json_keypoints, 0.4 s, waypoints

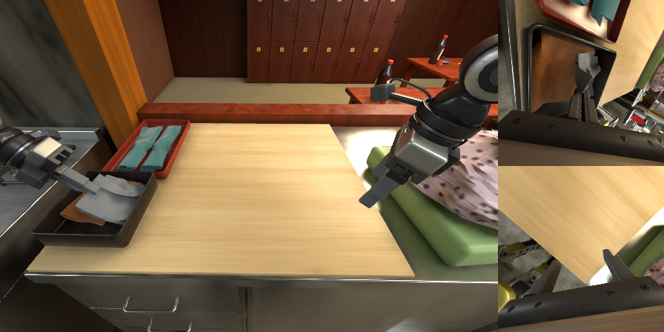R 391 -224 150, 14 20 -97, 80 -59 0, 80. L 456 356 69, -1 -65 -76, -2 -76 65, 3. Base. Head 0 40. Camera 125 0 415, 77 0 -64, 0 -100 0
{"right": {"points": [373.8, -247.8, 266.6, 350.6, -194.2, 150.5, 430.9, -253.6, 150.0]}, "left": {"points": [457.8, 434.3, 159.8, 455.7, 347.6, 76.1, 456.3, 364.9, 61.2]}, "base": [0.0, 0.0, 0.000], "head": [-0.001, 0.697]}

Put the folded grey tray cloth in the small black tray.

{"right": {"points": [373.7, -247.9, 266.5, 350.5, -194.4, 150.3, 430.8, -253.7, 149.9]}, "left": {"points": [458.0, 451.7, 139.3, 455.8, 358.9, 62.3, 456.3, 375.6, 45.8]}, "base": [-0.1, 0.0, 0.000]}
